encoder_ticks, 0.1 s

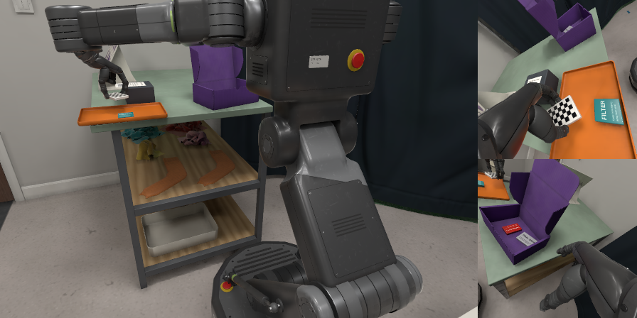R joints 94 52 -88 85 107 -58 -9, 555 -210 974, -14 15 -98, 76 65 0, 96, tips 15 -12 123, 24 104 125, 6 107 125, -10 40 66, -21 39 59. L joints 81 68 -82 63 122 -69 -70, 512 466 892, 0 0 -100, -54 84 0, 49, tips 15 -15 124, 24 -79 125, 6 -79 125, -11 -42 56, -22 -42 51. Torso joints 268. Base. Camera -611 444 1148, 83 -35 -44, -38 -93 2
3118,2637,1048,3010,3266,1394,1950,96,15,-12,123,24,104,125,6,107,125,-10,40,66,-21,39,59,2971,2817,1112,2769,3435,1265,1252,49,15,-15,124,24,-79,125,6,-79,125,-11,-42,56,-22,-42,51,268,0,0,2048

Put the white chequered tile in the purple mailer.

3118,2637,1048,3011,3266,1394,1951,96,15,-11,123,24,106,124,7,107,125,-10,40,65,-21,39,59,2998,2833,1096,2805,3425,1281,1304,34,18,-51,114,22,-60,121,6,-60,120,-10,-42,56,-21,-41,52,268,0,0,2048
